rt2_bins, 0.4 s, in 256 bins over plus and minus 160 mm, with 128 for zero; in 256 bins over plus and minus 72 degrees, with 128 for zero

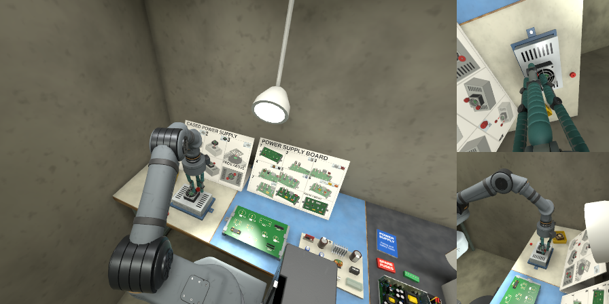R 375 -426 106, 0 0 -100, -42 91 0, 30. Base. Camera -25 92 887, 32 -69 -65, -91 -42 0

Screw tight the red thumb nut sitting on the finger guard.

0 128 128 128 128 128 212 195 128 128 128
